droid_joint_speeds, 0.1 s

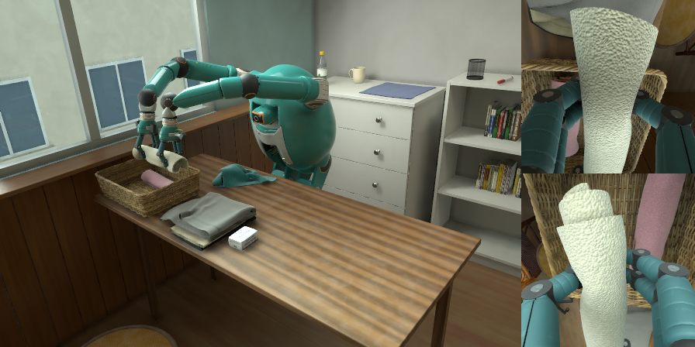R joints 125 47 -113 66 117 -65 -150, 656 -173 957, 18 1 -98, -98 -10 -18, 18, tips 0 -20 144, 12 15 146, -12 14 146. L joints 127 18 -111 42 -59 73 50, 648 -19 958, 18 2 -98, 98 11 18, 13, tips 0 20 145, 12 -11 146, -12 -11 146. Torso joints 435. Base. Camera 1422 1350 1557, -62 -68 -40, -72 69 -6

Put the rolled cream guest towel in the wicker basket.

[0.01, 0.01, 0.00, 0.02, 0.00, 0.01, 0.01, 0.98, 0.000, 0.000, 0.000, 0.000, 0.000, 0.000, 0.000, 0.000, 0.000, 0.01, 0.01, 0.00, 0.03, 0.00, -0.01, 0.02, 1.00, 0.000, 0.000, 0.000, 0.000, 0.000, 0.000, 0.000, 0.000, 0.000, 0.000, 0.019, -0.107, -0.02]
